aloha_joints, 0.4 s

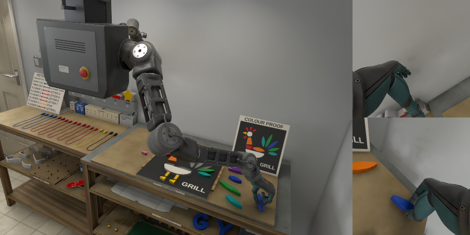R joints -37 27 46 80 20 -43 42, 135 -775 41, -1 -1 -100, 24 -97 1, 8, tips 15 30 124, 16 63 125, 6 44 70, -10 40 62. L joints 82 31 -67 110 53 -98 68, 540 61 481, 0 0 -100, -100 0 0, 96, tips 15 12 123, 21 -106 124, 4 -106 125, -13 -107 122. Torso joints 596. Base. Camera -760 -721 737, 85 35 -38, 41 -91 7
[1.426, 0.544, -1.176, 1.913, 0.925, -1.711, 1.186, 1.00, 0.015, 0.012, 0.123, 0.021, -0.106, 0.124, 0.004, -0.106, 0.125, -0.013, -0.107, 0.122, -0.645, 0.475, 0.801, 1.394, 0.348, -0.753, 0.739, 0.08, 0.015, 0.030, 0.124, 0.016, 0.063, 0.125, 0.006, 0.044, 0.070, -0.010, 0.040, 0.062, 0.596, 0.000, 0.000, 0.000]

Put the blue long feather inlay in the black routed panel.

[1.426, 0.544, -1.176, 1.913, 0.925, -1.711, 1.186, 1.00, 0.015, 0.012, 0.123, 0.021, -0.106, 0.124, 0.004, -0.106, 0.125, -0.013, -0.107, 0.122, -0.859, 0.511, 0.760, 1.593, 0.593, -0.640, 0.488, 0.00, 0.017, 0.050, 0.118, 0.019, 0.044, 0.118, 0.006, 0.044, 0.065, -0.010, 0.041, 0.057, 0.596, 0.000, 0.000, 0.000]
